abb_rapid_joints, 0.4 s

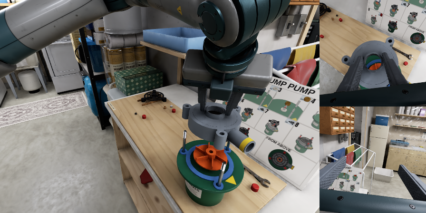R joints 46 74 8 142 -116 73 47, 520 -383 536, 98 18 -7, 18 -98 -3, 128. L joints 114 -4 -98 93 -92 104 131, 591 -62 286, 45 38 -81, 63 -78 -1, 47. Torso joints 661. Base. Camera 298 -293 491, 44 74 -50, 86 -52 -1
T_ROB_R: MoveAbsJ [46.3,74.5,7.9,141.8,-116.0,72.7,47.4], vmax, fine, tool0;
T_ROB_R: g_MoveTo 128.0;
T_ROB_L: MoveAbsJ [114.3,-3.7,-98.5,93.5,-92.3,103.8,131.3], vmax, fine, tool0;
T_ROB_L: g_MoveTo 47.2;
Set_torso [660.8];
Set_base [0.0,0.0,0.0];

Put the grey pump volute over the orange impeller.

T_ROB_R: MoveAbsJ [46.4,74.5,7.7,141.8,-116.0,72.6,47.4], vmax, fine, tool0;
T_ROB_L: MoveAbsJ [118.6,-9.3,-105.0,89.3,-84.6,99.0,137.8], vmax, fine, tool0;
T_ROB_L: g_MoveTo 37.3;
Set_base [0.0,-0.1,0.0];
